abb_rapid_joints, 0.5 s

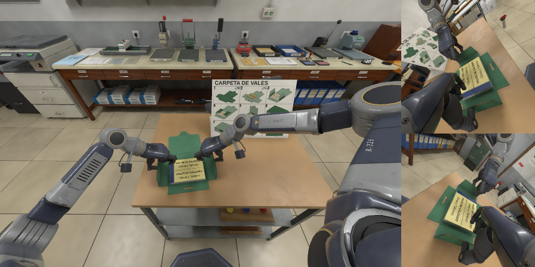R joints 40 102 -122 90 -33 34 111, 477 -102 46, 1 3 -100, 18 98 3, 29, tips 16 17 107, 16 77 107, 6 43 74, -10 40 66, -22 39 59. L joints 44 55 -71 89 81 -77 -45, 477 95 45, 1 -3 -100, -17 98 -3, 30, tips 16 -16 107, 16 -78 108, 6 -44 74, -10 -40 66, -21 -39 60. Torso joints 500. Base. Camera 114 -12 584, 70 -10 -70, -14 -99 0
T_ROB_R: MoveAbsJ [39.6,101.5,-122.1,89.5,-33.1,33.5,111.4], vmax, fine, tool0;
T_ROB_R: g_MoveTo 28.9;
T_ROB_R: Set_thumb [15.7,16.5,106.7];
T_ROB_R: Set_index [16.1,77.5,107.3];
T_ROB_R: Set_middle [6.1,43.4,74.3];
T_ROB_R: Set_ring [-9.8,40.3,65.9];
T_ROB_R: Set_little [-21.6,39.0,59.4];
T_ROB_L: MoveAbsJ [44.0,54.8,-71.4,89.2,80.6,-76.8,-45.5], vmax, fine, tool0;
T_ROB_L: g_MoveTo 29.7;
T_ROB_L: Set_thumb [15.9,-16.1,106.8];
T_ROB_L: Set_index [16.0,-78.0,107.5];
T_ROB_L: Set_middle [6.0,-43.6,74.5];
T_ROB_L: Set_ring [-9.9,-40.1,66.5];
T_ROB_L: Set_little [-20.9,-38.7,59.7];
Set_torso [499.6];
Set_base [0.0,0.0,0.0];

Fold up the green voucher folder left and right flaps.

T_ROB_R: MoveAbsJ [41.7,98.3,-120.2,89.4,-32.5,33.5,108.5], vmax, fine, tool0;
T_ROB_R: g_MoveTo 29.6;
T_ROB_R: Set_thumb [15.9,16.2,106.4];
T_ROB_R: Set_index [16.0,77.5,107.4];
T_ROB_R: Set_middle [6.1,43.4,74.4];
T_ROB_R: Set_ring [-9.8,40.3,66.4];
T_ROB_R: Set_little [-21.1,39.0,60.0];
T_ROB_L: MoveAbsJ [45.0,52.4,-70.5,89.3,81.9,-75.3,-48.0], vmax, fine, tool0;
T_ROB_L: g_MoveTo 30.3;
T_ROB_L: Set_thumb [15.9,-15.5,106.3];
T_ROB_L: Set_index [15.4,-77.4,107.5];
T_ROB_L: Set_middle [6.7,-43.6,74.6];
T_ROB_L: Set_ring [-10.0,-40.1,66.6];
T_ROB_L: Set_little [-20.6,-38.7,59.6];
Set_base [0.0,0.1,0.0];
